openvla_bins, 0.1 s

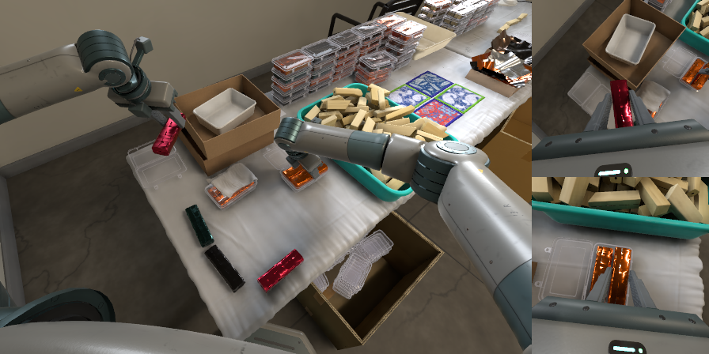R 155 -22 866, 35 34 87, 57 66 -49, 41. L -256 -151 682, 7 19 98, 99 11 -9, 42. Base. Head 13 53. Camera 733, 0 -60 -80

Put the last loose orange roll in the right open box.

128 128 128 128 128 128 104 128 128 128 128 128 128 80 128 128 128 128 128
